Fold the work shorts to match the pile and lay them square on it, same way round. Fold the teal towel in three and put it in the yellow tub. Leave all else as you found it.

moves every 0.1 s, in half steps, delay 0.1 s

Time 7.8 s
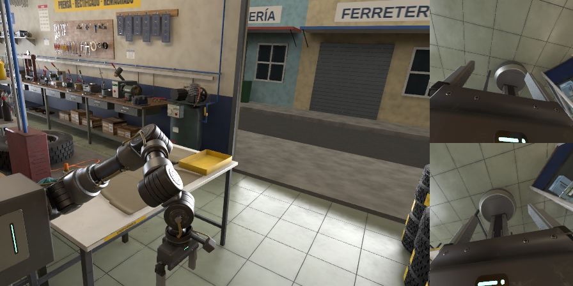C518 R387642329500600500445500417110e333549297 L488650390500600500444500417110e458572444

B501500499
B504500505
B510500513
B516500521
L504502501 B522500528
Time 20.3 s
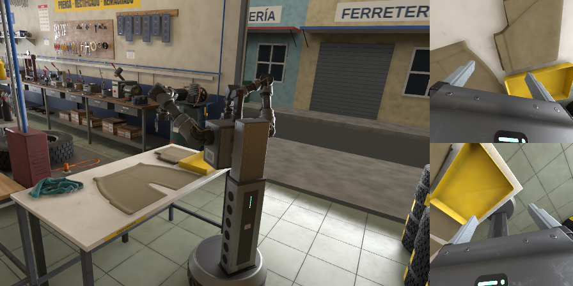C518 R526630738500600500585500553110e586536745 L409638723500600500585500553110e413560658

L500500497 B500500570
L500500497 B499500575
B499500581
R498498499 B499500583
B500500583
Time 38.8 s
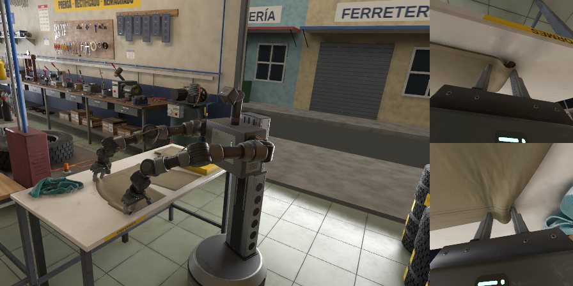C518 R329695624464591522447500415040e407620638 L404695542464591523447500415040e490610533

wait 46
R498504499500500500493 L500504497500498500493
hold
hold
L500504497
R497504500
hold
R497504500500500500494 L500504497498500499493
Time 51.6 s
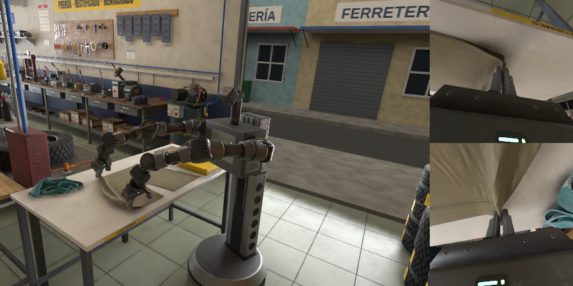C518 R330687625464591522447500415007e404611644 L405684544466590526446504416004e492602531

R513454520 L516432522505502496500
R514456525498498503500 L518434529505502496500
R516458525 L522438534505502496500
R518460529496498502500 L525442536505504496500
R520464530496498502500 L527444538
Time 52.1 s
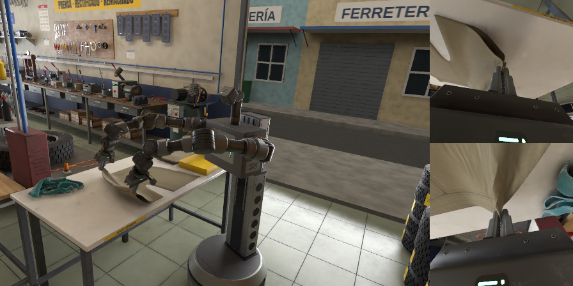C518 R334677630462590520449497414007e400599659 L409669551469590530444508417004e495591530

R520468533495498504500 L526446539
R522470534495496504500 L526450545498500499500
R521472536493496502500 L530452547
R522474537492496504500e499472574 L533456550
R524478538492498504495 L534458551499500502500
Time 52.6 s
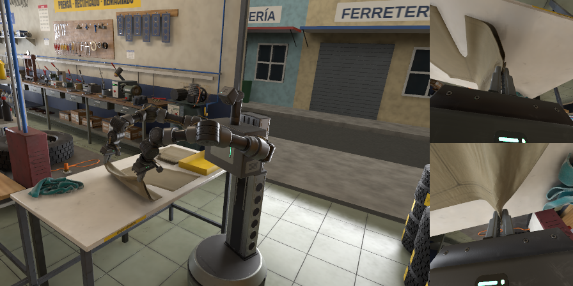C518 R338670638459590514451492413007e399592677 L416657561469590530444509417004e500581529

R526480539494496505500 L534464551
R526484539495496504500 L534468551498498503500
R524486538495496504500 L535468554
R524490538492496504500 L535470556496498502500
R526490539492496504500 L535474556e510464517
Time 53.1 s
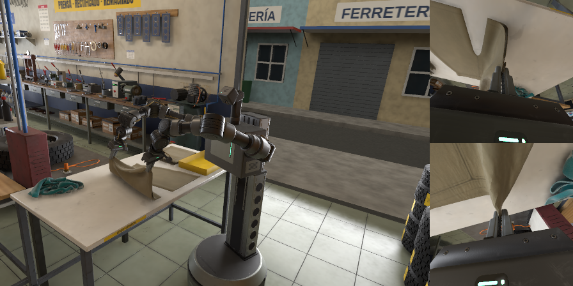C518 R344666647455589508454485412005e400589694 L424649574467590528445506416004e504573529

R526492542492496504500 L538478559496498502500e507466520
R524494541492496504500 L538482559496498502500
R526496539492496504500 L538486559496498502500
R526500539494496505500 L537488558496498502500
R527502540494496505500 L537490558496498502500
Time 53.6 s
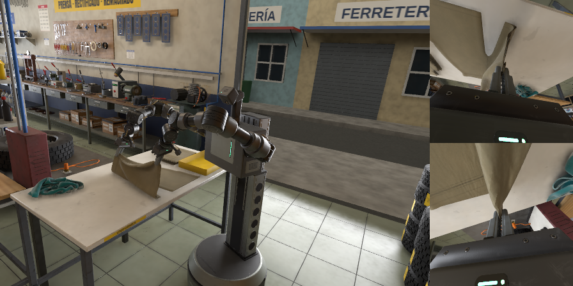C518 R350665657452588501458478412005e403591711 L432645588465590524447502415004e505567534

R526506542494496505500 L538492559496498502500
R524506541492496504500 L539494562496498502500
R524508538492496504500 L538496559496498502500
R524510538492496504500 L538496559496498502500
R524512535494496505500 L538500559496498502500
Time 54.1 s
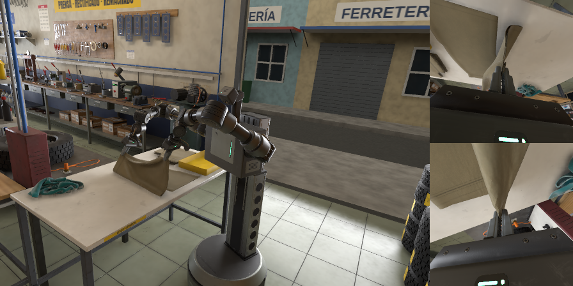C518 R356667666449586494461471412005e408597727 L441644602463590520448498414004e504562541

R522512534495496504500 L540502560496498502500
R520514533495498504500 L538506559496498502500e492478554
R520518533495498504500 L537510558496498502500
R522522531494496505500 L537514558496498502500
R520524530494496505500 L537516558496498502500
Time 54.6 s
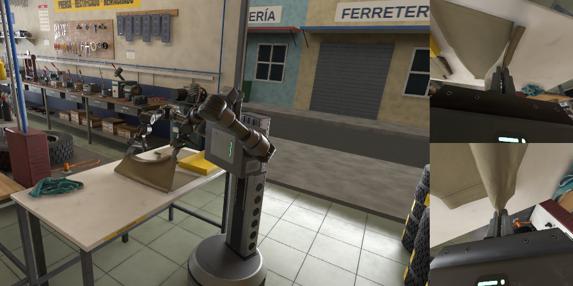C518 R361671674447584489465466413005e415605739 L449646616461590517450494414004e501558553

R517522528495496504500 L535516554496498502500
R515520524495498504500 L532516547496498502500
R512518517496498502500 L527514538
R509514512496498502500 L520512527499500502500
R504508505 L511506516
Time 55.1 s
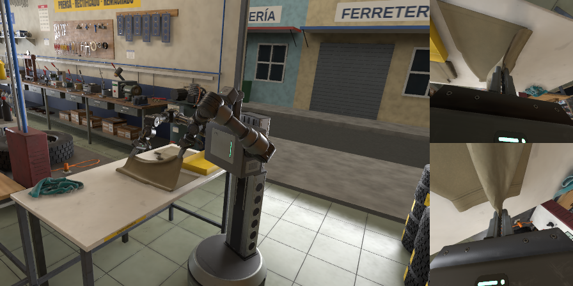C518 R364676680445582485467462413005e421611747 L456649626459590514451491413004e499557565

hold
hold
R501498498
L501500498
hold
hold
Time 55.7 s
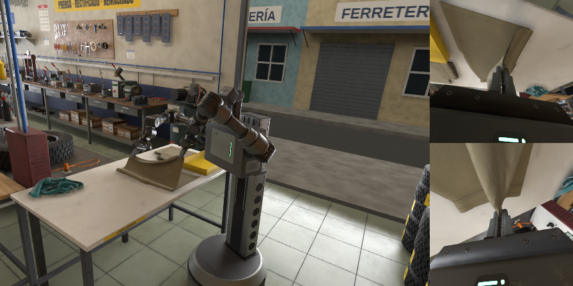C518 R364676680445582484468462413005e422612748 L456650627459590514451491413004e498557565

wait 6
R498500499 L498500499
R497500498 L498500496 B499500500
R495500494 L496500495500498500500 B497500499
R494498491 L495498494 B496500499
R493498492 L495498494 B495500499
R490498493 L492498491 B494500499
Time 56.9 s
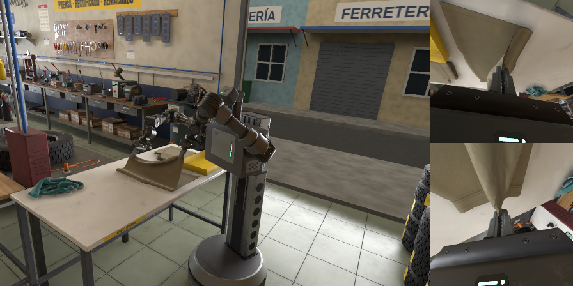C518 R364676680445582484468462414005e422611748 L456650627459590514452491413004e499557566

R488500489 L490500490 B493500498
R488498486 L488498489 B493500497
R486498485 L488498486 B492500497
R483498482e486484482 L485498484 B491500497
R480500480500498500500e482480477 L484500481500498500500 B490500497
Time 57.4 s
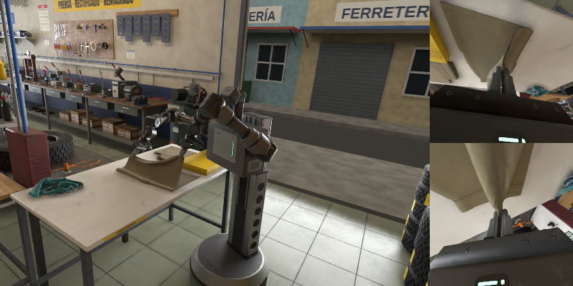C518 R364676680445582485467462414005e423609748 L456650627459590514451491413004e501558566

R480498477 L483500480 B489500497
R476498475 L481500478 B488500497
R478498473499498502500 L478498479500498500500 B487500496
R476500472 L478498479 B486500496
R473500472 L478500476 B485500496
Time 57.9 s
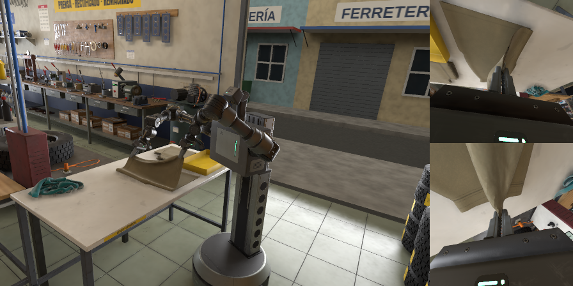C518 R364676681445582485467462414005e425605747 L456650627459590514451491413004e505560566

R473498470500498500500 L476498475499498502500e501500488 B485500496
R471498468 L476500472e501500488 B485500495
R471498466 L474500471 B484500495
R468500466499498502500 L473500472500498500500 B484500496
R468498463 L473498470 B483500496
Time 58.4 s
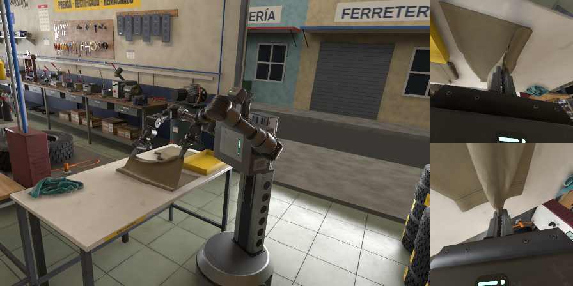C518 R364676681445582485467462414005e427602745 L456650628459590514451490413004e510561568

R468498463499496502500 L473498470500498500500 B483500495
R468498463 L471498468500498500500 B482500494
R468498463 L472498471500496500500 B482500494
R466500462500498500500 L470500470 B482500495
R466498459 L471500468 B482500495
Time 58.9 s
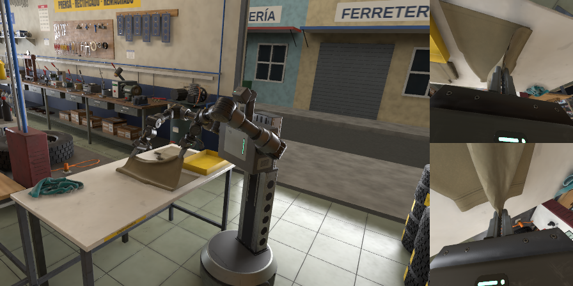C518 R364676681445582484467461414005e431600743 L456650628459590513451491413004e516563570

R466498459500498500500 L471500466500498500500 B482500495
R466498459 L471498466 B481500495
R466500462500496503500 L470498467500496500500 B481500495
R464498461 L471498468 B481500494
R466498462e484494451 L471500468 B482500494
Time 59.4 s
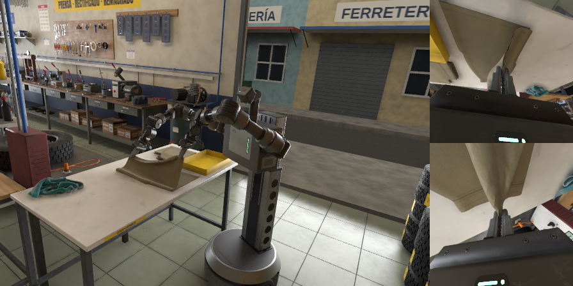C518 R364676681445582485467462414005e436600740 L456650628459590514451491413004e522566573

R464498461500498500500 L471500468500498500500 B482500495
R467498460 L470500467 B483500495
R468500459500498500500 L472498467500496500500 B483500495
R469500462499498502500 L473498470 B483500495
R468500463 L473498470 B483500495
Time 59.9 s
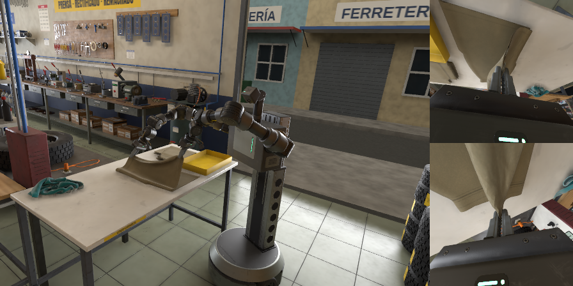C518 R364676680445582485467462414005e441600735 L456650627459590514451491413004e527568577

R471498466500498500500 L474498471499498502500 B484500495
R471498466500496500500 L476498472 B485500495
R472498464 L476500472500498500500e500502497 B485500496
R472500467 L478500473500498500500e500502497 B485500496
R474498468499498502500 L479500474500498500500e500502497 B486500496
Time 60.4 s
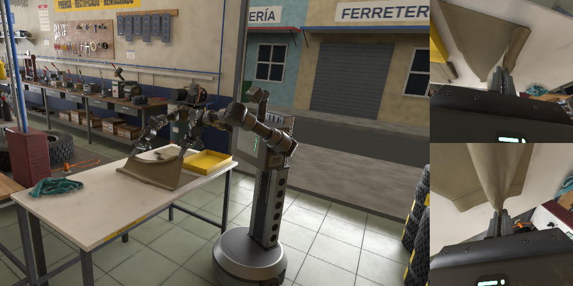C518 R364676680445582484467462414005e446602730 L456650627459590514451491413004e532569581

R476498469 L481500476 B487500496
R477498470 L481500476500498500500 B488500497
R479500472500498500500 L481500478500496500500 B489500497
R479498474 L483498480 B489500497
R481498478 L486498482 B490500497
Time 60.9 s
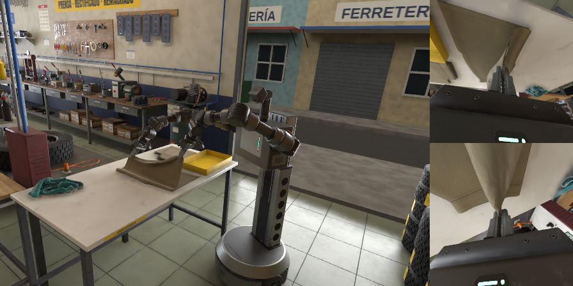C518 R363676679445582484467461414005e451604724 L456650626459590513452491413004e535570584

R483500480502498501500 L488498483 B491500498
R486498482 L489498484 B492500498
R487500480 L489500484500498500500 B493500498
R489500484 L491500488 B494500498
R491500488 L493498490 B495500499
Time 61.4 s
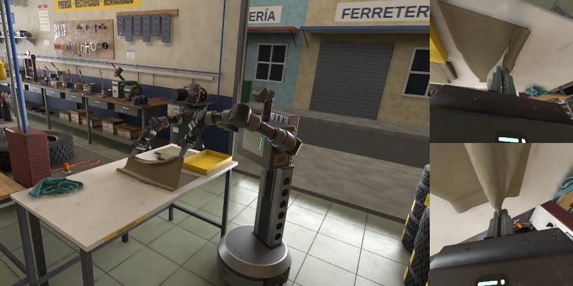C518 R363676679445582485468462413005e455606719 L456650626459590513452491413004e537571586

R493500490499498502500 L493498492 B496500499
R494498491 L496498492
R496498492 L499500494 B498500499
R496500492 L501500496
R498500496500500500500
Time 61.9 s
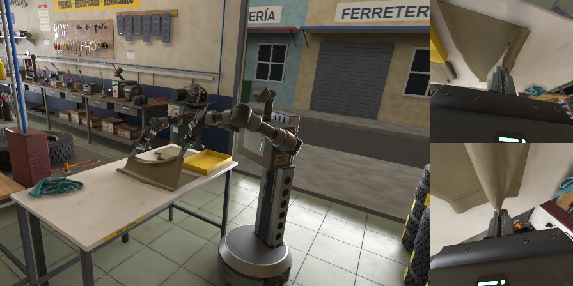C518 R363676678445582484468462413005e457608717 L456650626459590513452491413004e538572587

hold
hold
R501500498 L501500498500498500500
L501500498
R501498498
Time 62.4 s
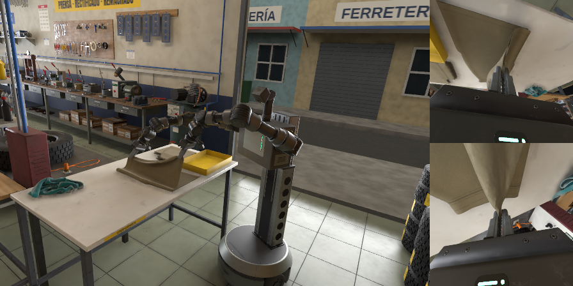C518 R363676678445582484468462413005e457608716 L456650626459590513452491413004e538572587

hold
hold
R500500503
hold
hold
R501498498
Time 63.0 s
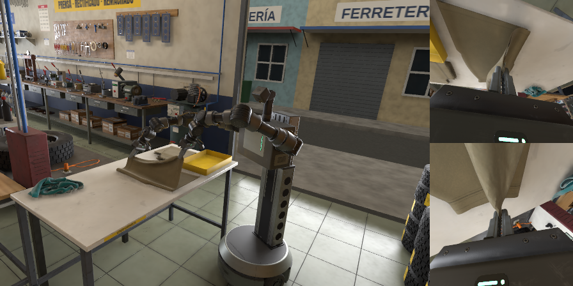C518 R363676678445582484468462413005e457608716 L456650626459590513452491413004e538572587

hold
hold
R502502504 L509504512
R504504508 L516510525499500502500
R506508515499500502500 L524518541496498502500
R508510516496498502500 L530524550495498504500
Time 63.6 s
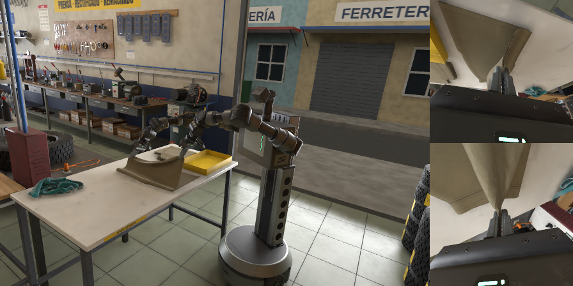C518 R364677679445582484468462413005e456607719 L458651628458590512453490413004e538572588

R508512519 L532530554495498504500
R510512517496498502500 L532534551495498504500
R508514513 L531538548494498501500
R506516512496500502500 L529538544496498502500
R506516512 L528542546495498504500
